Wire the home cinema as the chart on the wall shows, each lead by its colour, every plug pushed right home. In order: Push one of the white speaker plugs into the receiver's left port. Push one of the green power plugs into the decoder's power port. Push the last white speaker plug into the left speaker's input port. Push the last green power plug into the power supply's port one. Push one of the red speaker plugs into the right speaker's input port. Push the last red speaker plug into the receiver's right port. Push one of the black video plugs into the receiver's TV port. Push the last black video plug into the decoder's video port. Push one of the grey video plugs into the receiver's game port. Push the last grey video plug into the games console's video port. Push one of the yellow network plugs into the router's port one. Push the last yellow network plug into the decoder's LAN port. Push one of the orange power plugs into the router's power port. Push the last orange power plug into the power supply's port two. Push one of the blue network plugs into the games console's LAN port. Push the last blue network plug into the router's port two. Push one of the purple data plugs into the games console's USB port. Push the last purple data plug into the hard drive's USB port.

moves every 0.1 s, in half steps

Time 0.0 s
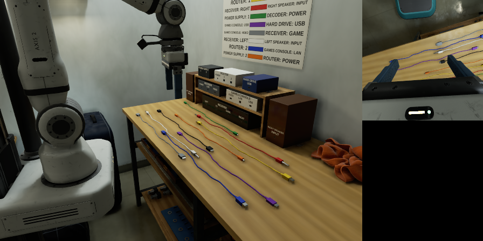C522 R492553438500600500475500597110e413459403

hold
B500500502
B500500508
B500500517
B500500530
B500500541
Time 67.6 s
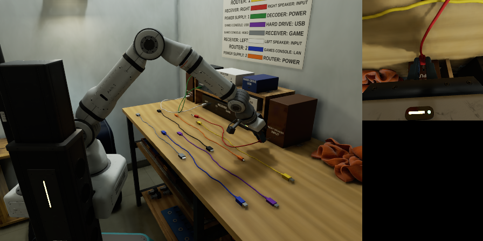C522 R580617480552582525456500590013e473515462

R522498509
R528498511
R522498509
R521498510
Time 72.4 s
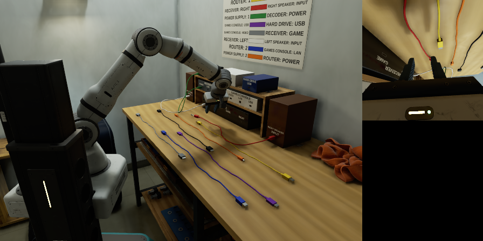C522 R534607549484582555404500473036e467516486

R447508582500458500500
R447506582500458500500
R449506581500460500500
R455506571500466500500
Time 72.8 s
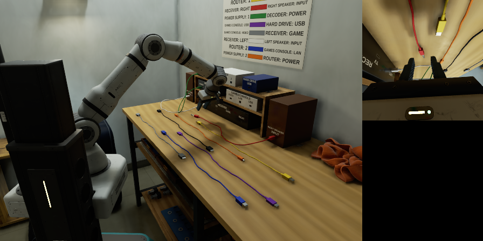C522 R522609568467582547418500443036e468521497

R464506558503472501500
R474504542503478501500
R483502529500484500500
R488500517500490500500
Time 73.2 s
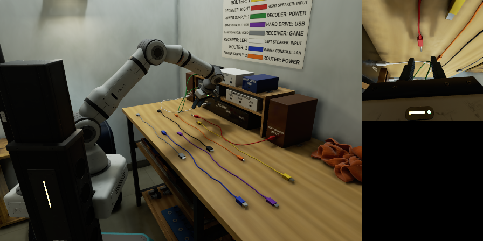C522 R517610577460582541428500431036e469526504

R494500510
hold
hold
hold
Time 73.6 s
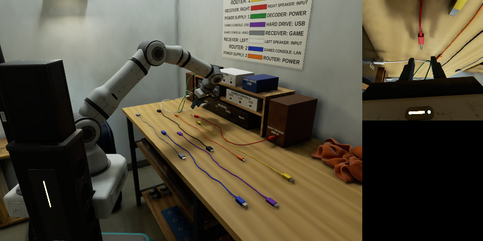C522 R515610579459582540430500428036e469527505

R504534489500506500500
R506564481500512500500
R507568483500512500500
R503544492
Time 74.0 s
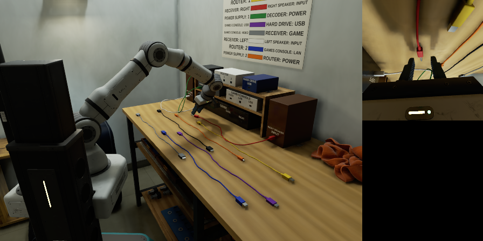C522 R516619576461582543426500433036e470528504

R499526498
R500516500
hold
R500500500
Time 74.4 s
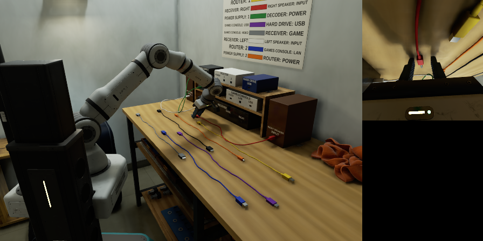C522 R516623576462582543426500433036e471530505

R500498500500500500464
hold
R500500500
hold
hold
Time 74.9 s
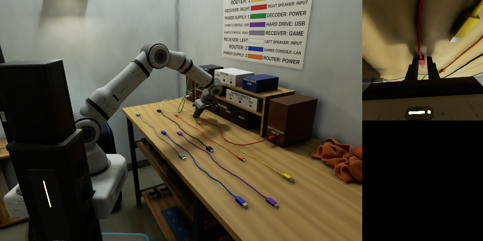C522 R516623576462582543426500433014e471530505

hold
hold
hold
R498476492
R498454483500504500500
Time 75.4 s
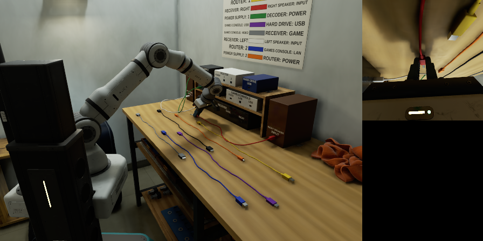C522 R516621575462582543425500433013e471529504

R506450472500518500500
R514468466500532500500
R520484463500540500500
R522490463500540500500
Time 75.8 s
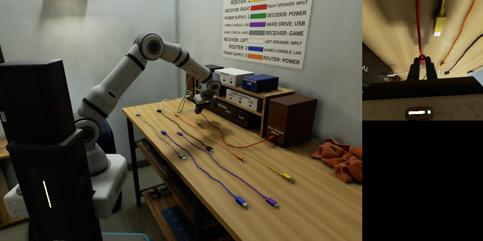C522 R519615568472582551413500452013e467520498

R522494464500540500500
R522496464500542500500
R521494465500542500500
R522494463500540500500
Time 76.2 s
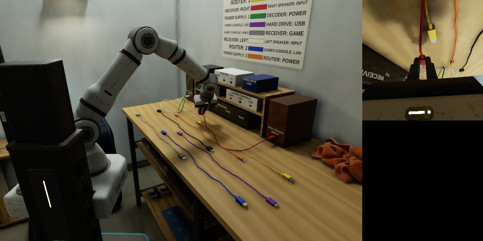C522 R524614561488582557402500479013e463514491

R522494463500540500500
R522494463500542500500
R522494463498542501500
R523496462498540501500
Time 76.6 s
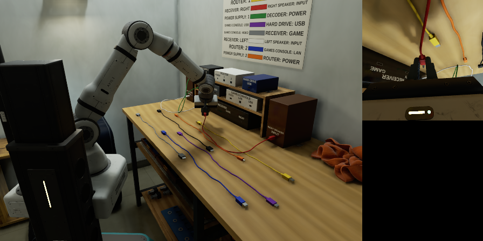C522 R528612553504582557400500508013e459509487

R522494463500540500500
R521496461499540498500
R523494460499542498500
R523496460500542500500
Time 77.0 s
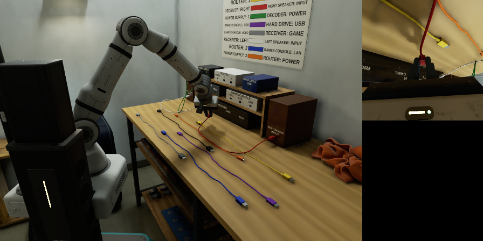C522 R533611545521582554407500536013e455506483

R523494460500542500500
R520494459500540500500
R520494459500540500500
R520496459500540500500
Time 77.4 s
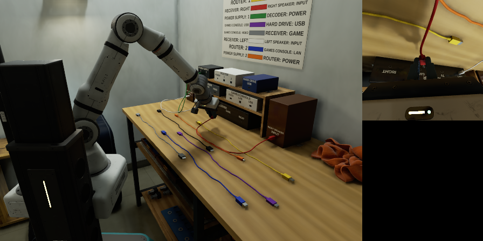C522 R537610537535582546421500561013e451503481

R520496459500542500500
R521494461499540498500
R517496467499532498500
R514498475500526500500
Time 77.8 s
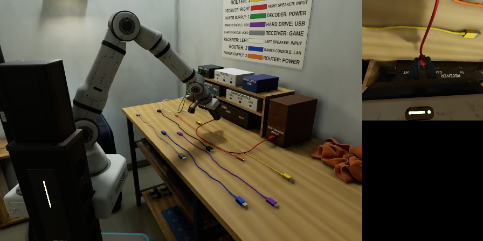C522 R541610530546581535439500579013e449501479

R512498479500522500500
R513500480500520500500
R521506488500518500500
R529514495500516500500
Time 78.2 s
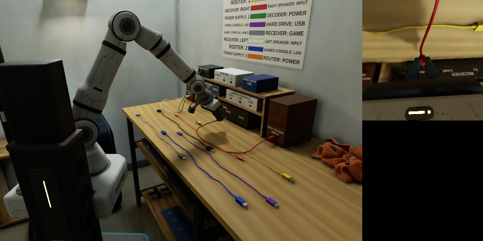C522 R544610526551581529450500587013e449502480

R534518501500514500500
R535520503500512500500
R540522509500508500500
R543526514
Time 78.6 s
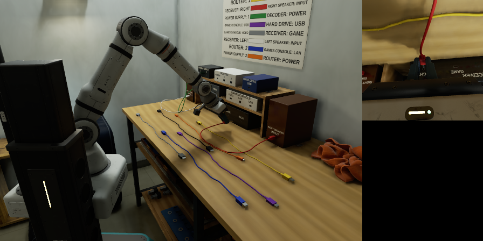C522 R552615528552582525457500590013e455506483

R535520516
R524510513
R512502507
R508502503
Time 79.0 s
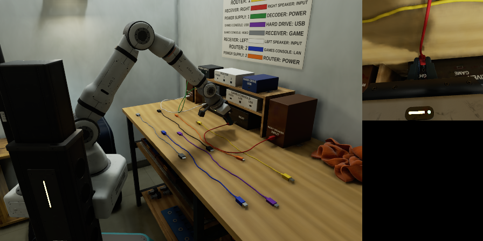C522 R557617530552582525457500590013e460510485

hold
hold
R500498500
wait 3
R512500505
R522498509
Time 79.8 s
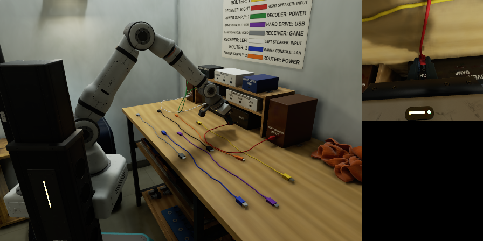C522 R557617530552581525457500590013e461510485

R527498509
R522500509
R520500508
R518500509
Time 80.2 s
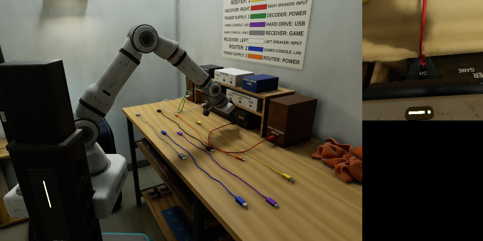C522 R562617532552582525457500590013e464513486

R512500505
hold
R503498501502500499500
hold
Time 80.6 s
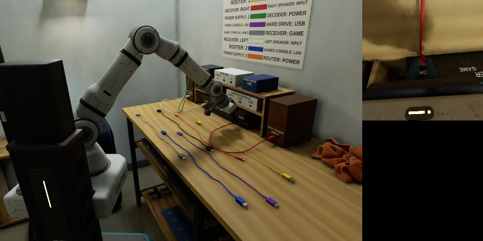C522 R564617533552582525457500590013e465513487

hold
R512500507
R524500513
R533500517
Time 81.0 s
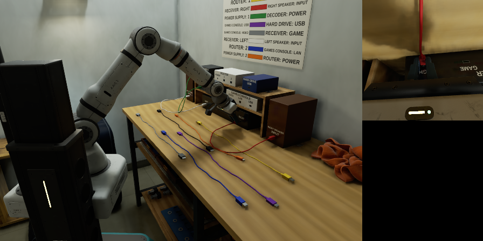C522 R565617533552582525457500590013e466515487

R533502517
R530502516
hold
hold
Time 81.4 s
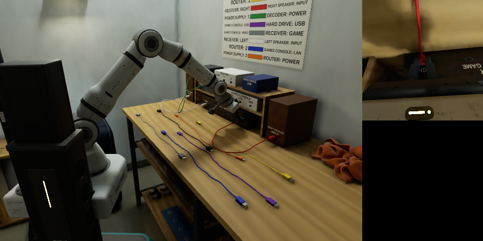C522 R568617535551582525457500590013e468517488

R506502504
R497500499
hold
hold
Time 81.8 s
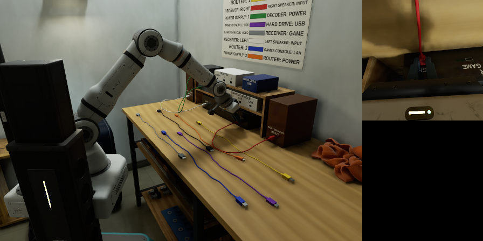C522 R568617535552581525457500590013e467516488

R497500499
hold
R497500499500500500515
hold
R498500501
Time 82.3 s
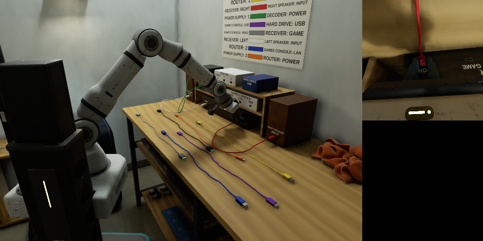C522 R568617535552581525457500590022e467516488

hold
hold
hold
R488480493500502500511
